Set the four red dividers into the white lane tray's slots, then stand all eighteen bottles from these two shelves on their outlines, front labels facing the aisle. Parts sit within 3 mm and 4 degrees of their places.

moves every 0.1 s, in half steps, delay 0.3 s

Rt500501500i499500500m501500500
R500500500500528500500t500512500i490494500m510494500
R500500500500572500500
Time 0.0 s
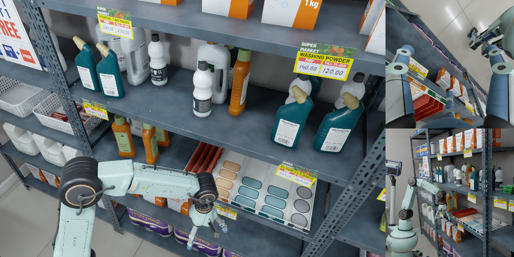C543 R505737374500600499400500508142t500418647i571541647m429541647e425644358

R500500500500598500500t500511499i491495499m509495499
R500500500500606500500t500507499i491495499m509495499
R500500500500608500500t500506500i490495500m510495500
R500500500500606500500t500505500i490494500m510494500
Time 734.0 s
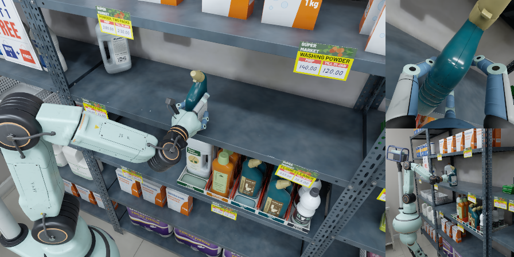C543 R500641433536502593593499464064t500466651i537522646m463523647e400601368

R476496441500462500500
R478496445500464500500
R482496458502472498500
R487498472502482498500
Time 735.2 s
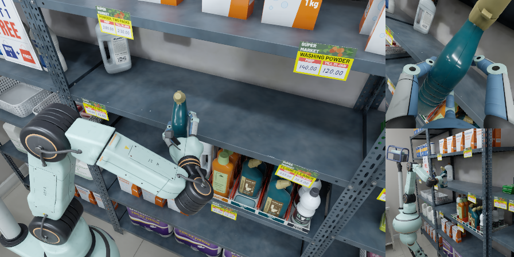C543 R488641409487502599599500513064t500466651i537522646m463523647e419604363

B462476499
B455472499
B450469499
B449467499
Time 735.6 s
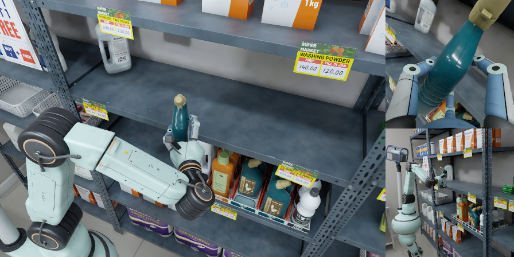C543 R489642403487503599599500513064t500466651i537522646m463523647e420604356

B450468499
B454471499
B460475499
B469481500
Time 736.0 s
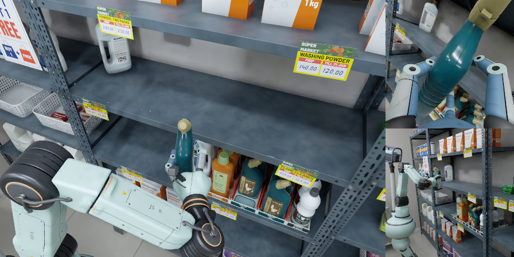C543 R492641376487502599599500513064t500466651i537522646m463523647e424604331

B480487500
B491494500
hold
hold
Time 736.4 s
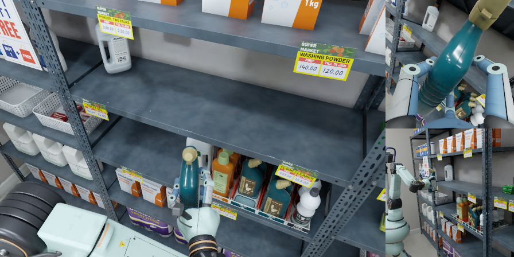C543 R496641354487502599599500513064t500466651i537522646m463523647e427604310

hold
hold
hold
hold
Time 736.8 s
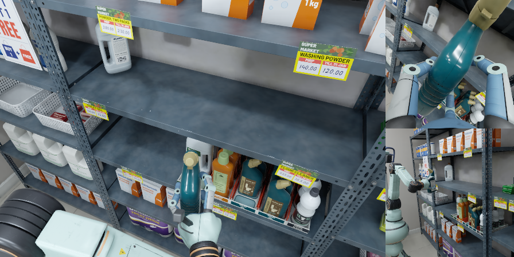C543 R496641353487502599599500513064t500466651i537522646m463523647e427604307

hold
R506498521
R513498544
R521498567
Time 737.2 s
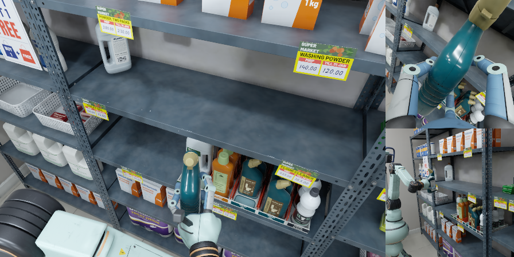C543 R496641352487502599599500513064t500466651i537522646m463523647e427604307

R525498583
R528498592
R530498594
R530498594
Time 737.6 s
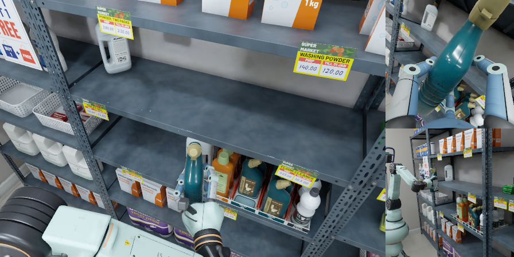C543 R499641361487502599599500513064t500466651i537522646m463523647e429605309

R530496596
R530496596
R528496594
R530496594498502500500
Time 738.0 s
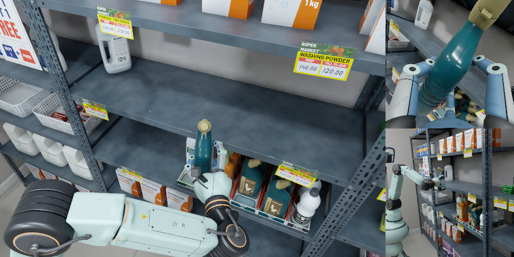C543 R506641382487502599599500513064t500466651i537522646m463523647e434607314

R530496596
R530498596
R530498594
R528496590
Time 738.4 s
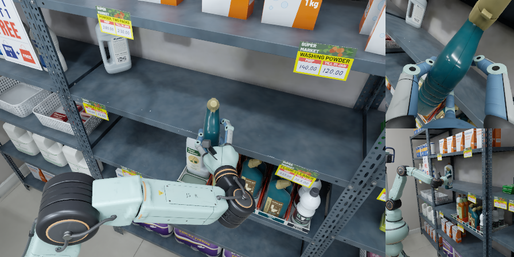C543 R512641403487503599599499513064t500466651i537522646m463523647e441611321

R527496583502500500500
R521500567
R515508544
R508512521
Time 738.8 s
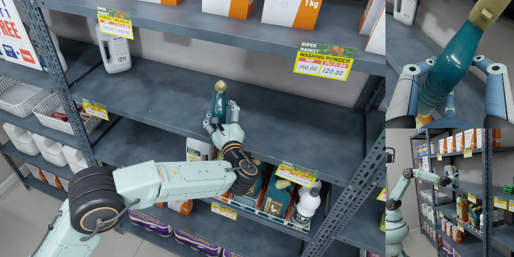C543 R519641424487503599599499513064t500466651i537522646m463523647e449618330

R501518506
R500518498
R500518498
R500510500
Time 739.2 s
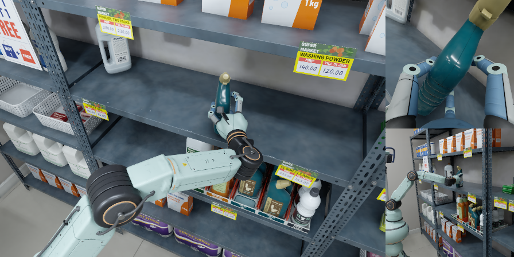C543 R523643435487503599599499513064t500466651i537522646m463523647e454624336

hold
R500508498
Ri496498499m500496499
Ri494497499m499493499
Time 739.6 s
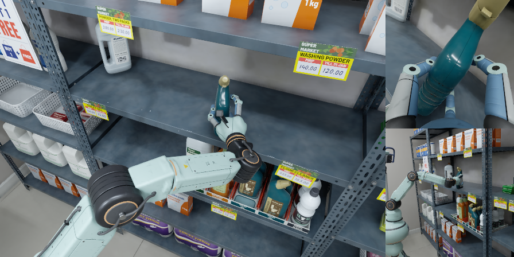C543 R523645435487502599599499513064t500466651i538522647m464523647e455625336

Ri492495499m499490498
Ri491487498m500483497
Ri490482497m503480497
R504508502498500500500i489477496m506479497
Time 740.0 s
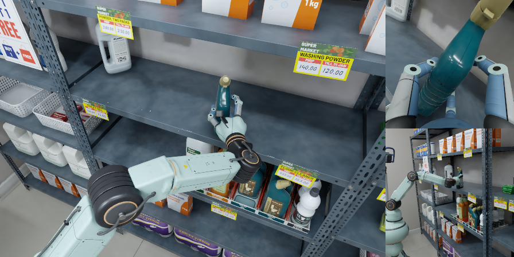C543 R522646434487502599599499513065t500469651i538526647m464527647e455625336

hold
Rt500503498i510506500m490506500
Rt500479498i519513499m481512499
Ri519514499m481513499
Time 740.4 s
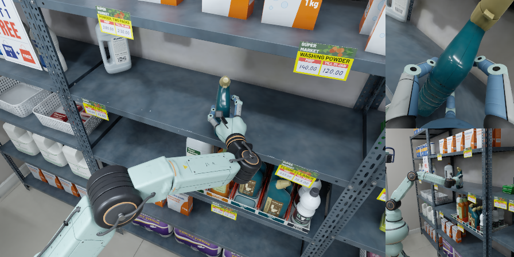C543 R522645434487502599599499513064t500468651i537524647m463525646e455625336

Rt500478498i519513497m480512497
R500502500t500486496i509504499m490504499
Rt500498498i502498501m498498501
Rt500504499i498495501m503495502
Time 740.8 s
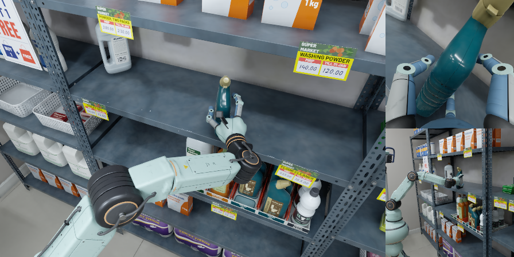C543 R523646435487502599599499513096t500453650i551533647m449533646e455625336

Rt500507500i497495501
hold
Rt500503500
hold
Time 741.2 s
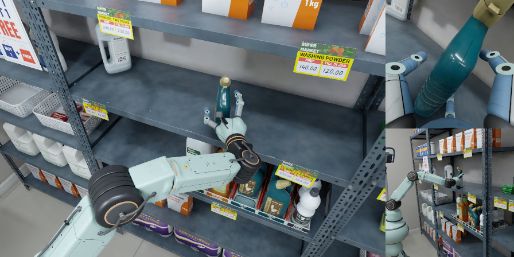C543 R523647435487503599599499513112t500444647i558536646m441535646e455625336

Rm500499500
hold
R500500496
R507500477
R511500453
R511500439
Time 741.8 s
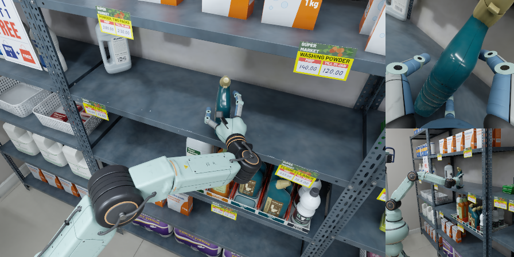C543 R523647435487503599599499513105t500449647i557533647m443533647e455625336

R509500435
R505500436496504500500
R502498444490510499500
R492496459490518499500
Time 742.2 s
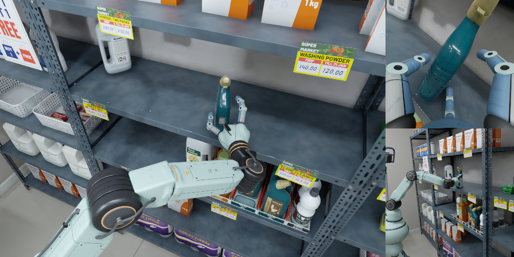C543 R524647426487503599599499513105t500449647i557533647m443533647e455623333

R483496472492528499500
R475496485494534499500
R475496493496536500500
R474498497498538502500
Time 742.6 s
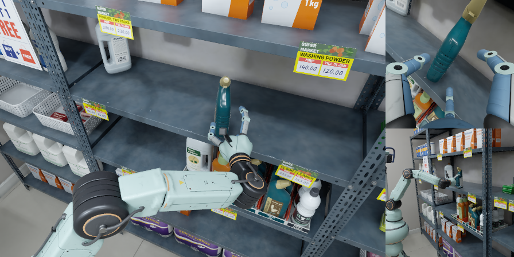C543 R525647414495507600600499505105t500449647i557533647m443533647e449617326

R474498499498538502500
R474496499496538500500
R474496499496536502500
R476496499498536502500
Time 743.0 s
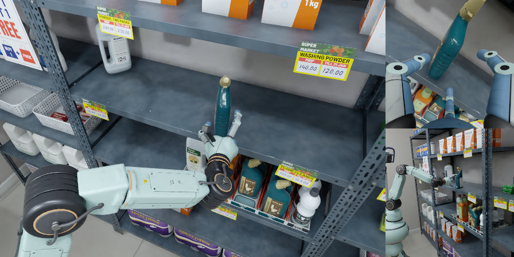C543 R520646411522510597597499478105t500450647i557533647m443533647e431607323

R478496500498538502500
R478496502498534502500
R478498500498530502500
R484498500500526500500
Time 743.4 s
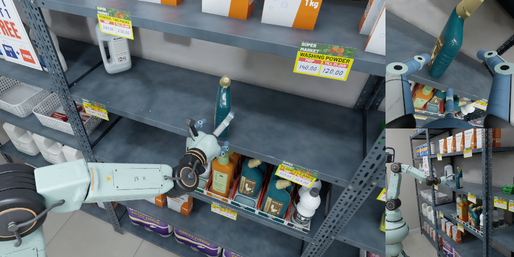C543 R515645411548511587587499451105t500450647i557533647m443533647e416603319

R486498500500522500500
R490496501500520502500
R490498501500520502500
R488498501498518500500
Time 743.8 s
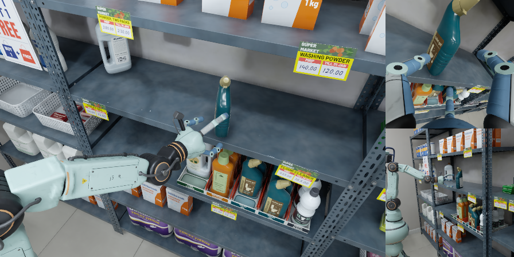C543 R511645410567512573574499433105t500450647i557533647m443533647e408601316

R488498499498518500500
R488498499500522502500
R486498500500524502500
R484498500500528502500
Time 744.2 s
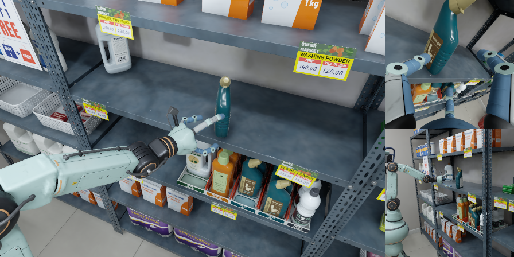C543 R509644411575513564565499424105t500450647i557533647m443533647e406601315

R482498500500532502500
R478500502498536504500
R478500502498538504500
R478498502500538502500
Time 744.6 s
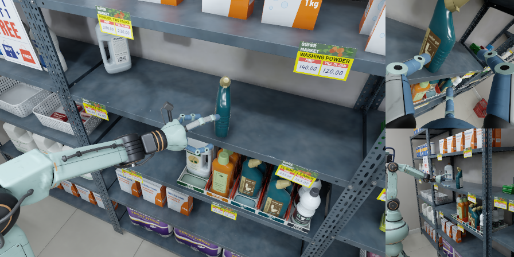C543 R506643410586513549549500413105t500450647i557533647m443533647e405601315

R478498502500538502500
R479498504500538502500
R483498506500538502500
R489498513500536504500
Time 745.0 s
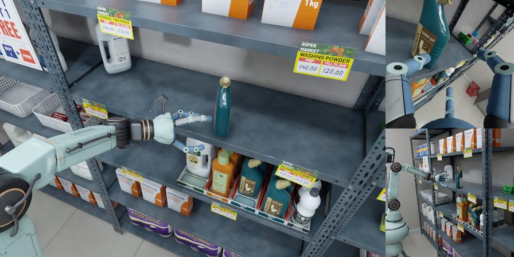C543 R501642410596515524524501403105t500450647i557533647m443533647e407602322

R496496518501530508500
R504498517501522510500
R510498515501512510500
R509498509501506506500
